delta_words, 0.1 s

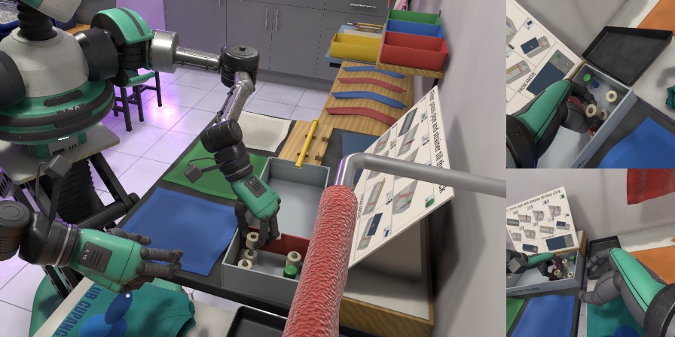R -132 483 458, 43 62 66, 84 0 -55, 50, tips 15 14 125, 24 79 126, 6 79 125, -10 40 66, -21 39 60. L 25 586 598, -3 100 1, -81 -3 59, 19, tips 14 -29 124, 23 -62 125, 6 -64 125, -10 -43 56, -22 -42 51. Base. Camera 664, 3 57 82, 100 -4 0

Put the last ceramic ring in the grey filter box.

R right 0t500500500i499500500m500500500r500500500l500500500 L down 6 away 1 tipaway 0 close 15t502485496i499507498m500507497r500500500l501500500 B500500500
